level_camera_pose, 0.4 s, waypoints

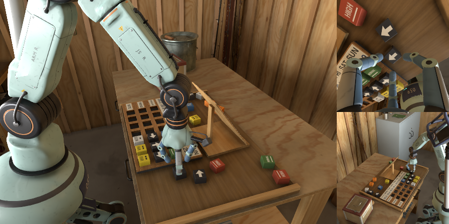R 9 517 525, 0 100 1, -85 0 -52, 52, tips 0 -34 146, 29 17 146, -30 17 146. Base. Camera 586, -2 53 85, 100 4 0
R502629381500600501415500448052t500500500i500500500m500500500 B500500500

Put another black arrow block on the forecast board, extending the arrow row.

R502635382500600501416500446052
